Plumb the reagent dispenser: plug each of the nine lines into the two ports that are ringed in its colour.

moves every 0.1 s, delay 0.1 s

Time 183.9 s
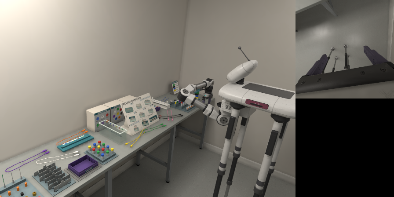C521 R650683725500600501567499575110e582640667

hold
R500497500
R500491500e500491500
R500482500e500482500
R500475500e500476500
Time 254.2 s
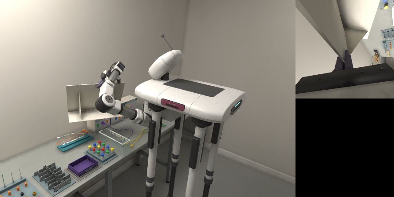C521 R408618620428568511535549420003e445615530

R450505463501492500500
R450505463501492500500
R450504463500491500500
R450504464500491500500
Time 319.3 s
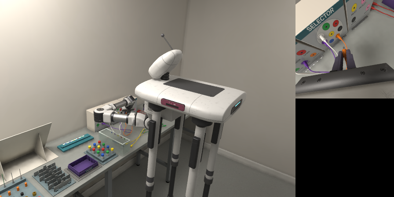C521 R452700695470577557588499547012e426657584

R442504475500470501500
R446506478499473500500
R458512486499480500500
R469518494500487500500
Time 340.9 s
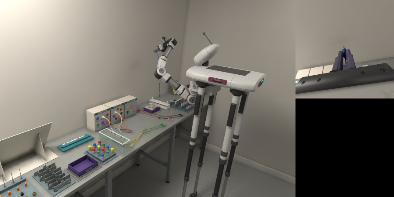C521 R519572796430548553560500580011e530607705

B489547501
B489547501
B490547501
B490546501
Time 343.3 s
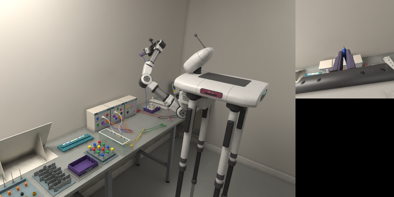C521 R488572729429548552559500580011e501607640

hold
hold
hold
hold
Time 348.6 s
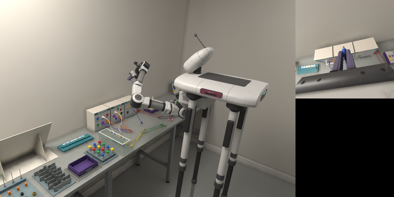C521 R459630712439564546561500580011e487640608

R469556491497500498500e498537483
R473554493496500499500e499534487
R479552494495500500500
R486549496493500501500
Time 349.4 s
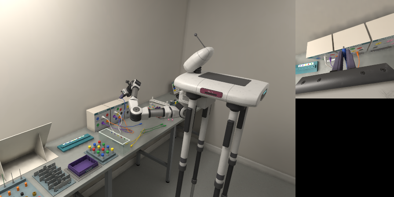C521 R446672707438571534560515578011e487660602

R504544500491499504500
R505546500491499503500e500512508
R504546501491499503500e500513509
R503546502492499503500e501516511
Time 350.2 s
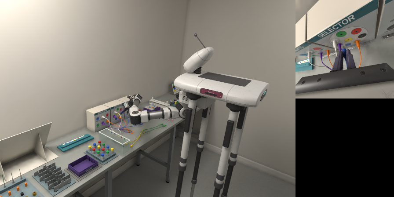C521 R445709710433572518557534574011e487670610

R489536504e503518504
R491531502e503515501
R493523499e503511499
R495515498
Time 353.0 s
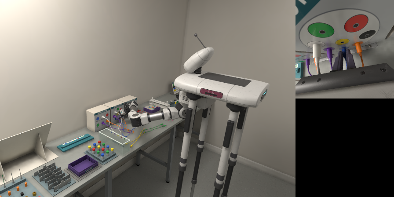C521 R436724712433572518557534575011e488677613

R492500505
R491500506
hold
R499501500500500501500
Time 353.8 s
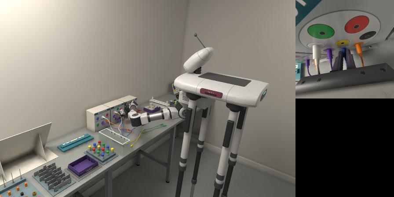C521 R436724712433572518557534575011e488676613

hold
R498500500501500501500
R499500500501500501515
hold
hold
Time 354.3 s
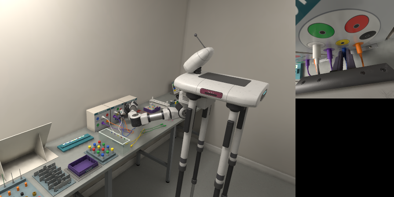C521 R436724712433572519557534575019e488677613

hold
hold
hold
R504497497500500500503
R509494492
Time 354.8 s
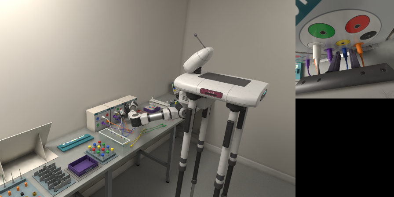C521 R436724712433572519557534575029e488677612

R517488485
R523484479500499500500
R527483478499494499500e501498487
R528486480498487496500
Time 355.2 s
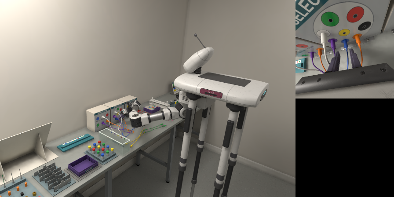C521 R447717704432572515553534578029e489675606

R524491487497475492500e495488525
R519496493497464489500e491467545
R515498499498456488500e493456558
R514499501499452487500e499455559
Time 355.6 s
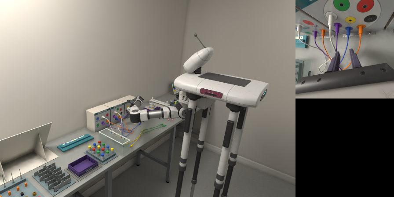C521 R455716702446582482513529595029e485664620

R513499502501451486500e503457550
R513499503504451486500e507459540
R513500503507451487500e506472527
R513498504509451489500e503492514
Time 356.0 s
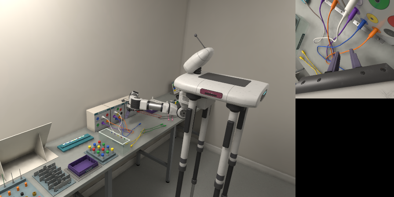C521 R460716704479591464460526588029e487649638

R514499504510451492500e500504501
R515503504509452496500e498513495
R514501504506452500500
R514500504503451502500
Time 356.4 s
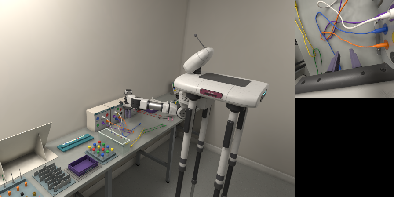C521 R465715706508596472413521545029e486652637

R515501503502451503500
R515501504501451504500
R515501504500451504500
R514500504500451504500
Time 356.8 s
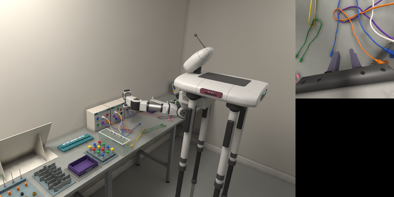C521 R472716708521597485406516470029e486654632

R514500504500451504500
R514500503499450503500
R514500504498450502500
R515500504497451501500
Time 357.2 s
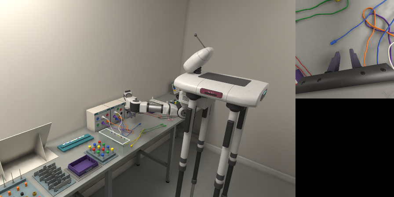C521 R478716710523597499447512416029e485654624

R515500504496451500500
R514500503496451498500
R514500504496451496500
R514501504497452495500
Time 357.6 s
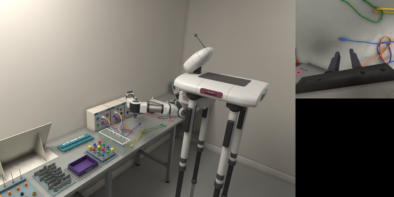C521 R483716711523597509506508400029e485652618

R514501504498452495500e500500484
R514500503499452495500
R514499504500453494500
R513500503500457495500
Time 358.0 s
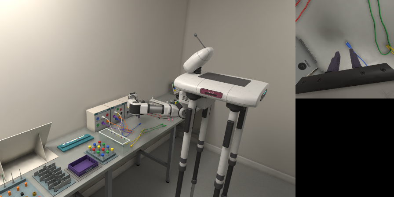C521 R489716713520595524567504426029e486651611

R509500503501467496500
R506500502501478497500
R503500501500489498500
R501500500
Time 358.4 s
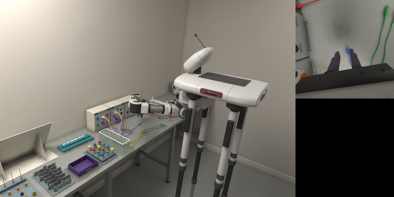C521 R491716714515594531589501454029e486648608

R500500500500500500500
hold
R500502500501500499500
R501509499505501497500
R501519498511501493500
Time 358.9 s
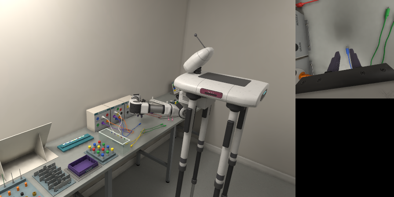C521 R491716714516593532589501454029e486650606

R502530497517502489500
R501536497520503487500
R501533498516502490500
R501525499509501494500e511538487
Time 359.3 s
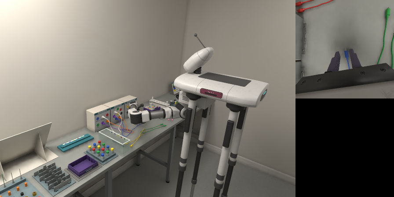C521 R492730713530579554587500451029e491672594

R501516500
R501510500501500500471
R499505500
hold
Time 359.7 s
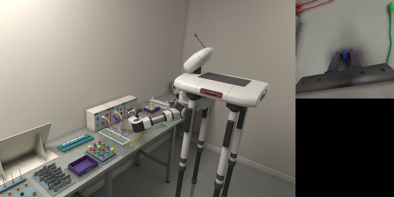C521 R492735713531576557587501451029e493678593

hold
hold
hold
hold
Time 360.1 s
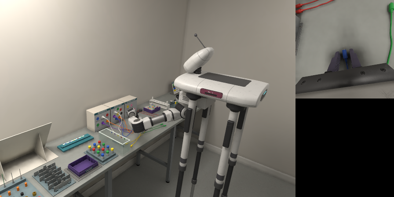C521 R491735713531576557587501451017e493678593

hold
hold
hold
R501497500
R500489500499501500500
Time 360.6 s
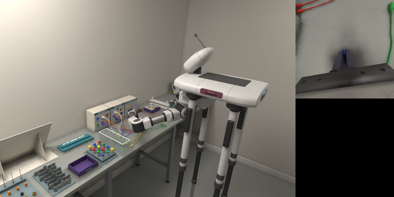C521 R492734713531576556587501451012e492677593

R498475499498505501500
R495467497497511502500
R490465494494522505500
R486467492492532508500
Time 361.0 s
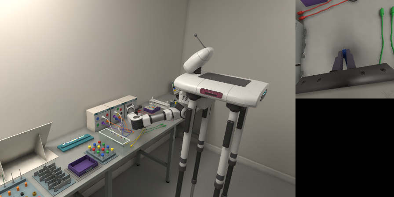C521 R490723711537580547578501437012e489669597

R483468491492540511500
R481469490493544513500
R480469489494546514500e496468539
R480469489496547515500e499469533
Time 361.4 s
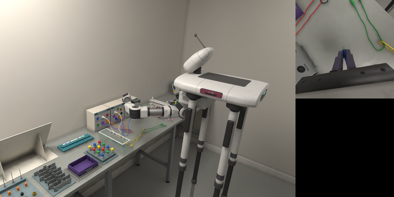C521 R483709707540591513528502404012e485656613

R481470489499547516500e501471523
R480470489501547515500
R479471488503548511500
R477473487503549506500e503474502
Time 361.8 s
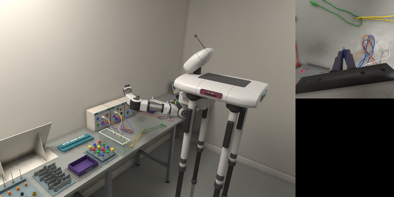C521 R475697702521597492462500408012e486644621

R473481484502550502500e503475501
R469488483501551501500e504473500
R467495481500552500500e504481495
R465498480500552500500
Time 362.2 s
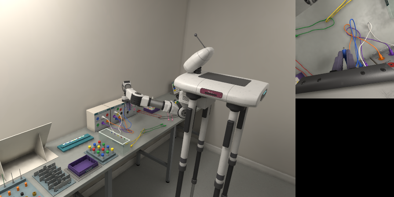C521 R464691695508598482410500456012e487634620

R464501479500552499500
R464500480500552500500
R465500480500551500500
R465500480499551500500
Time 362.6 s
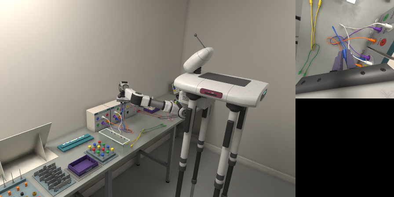C521 R449691685494598481404499528012e487634614

R465500480497551501500
R466500481496550504500
R467500482495549508500
R467500482494548512500
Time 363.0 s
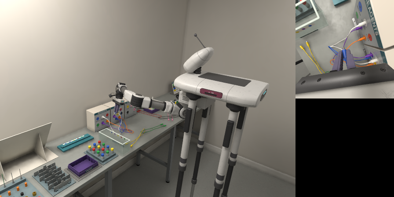C521 R436691676475596485445499584012e489634604

R468500482495547514500
R468501482498547515500
R468501481501547515500
R469501482503546515500
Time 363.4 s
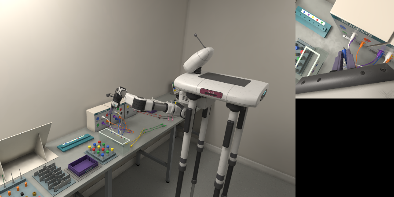C521 R423691668451587506510499600012e494635586

R470503486505541514500
R472506491506536511500
R476513498505525507500
R480519504503514504500
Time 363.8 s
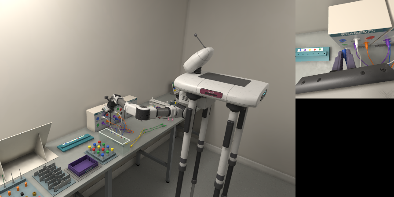C521 R411694663448577536556499583012e499646573

R486525508501506502500
R490525508
R494521505
R498514503
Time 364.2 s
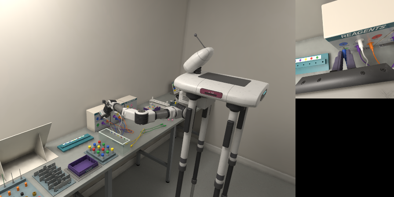C521 R406703665449576540561500579012e497653576

R499507501
hold
hold
hold
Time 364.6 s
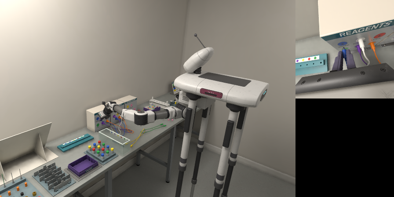C521 R406705666449576539561500580012e496654577

hold
hold
hold
hold
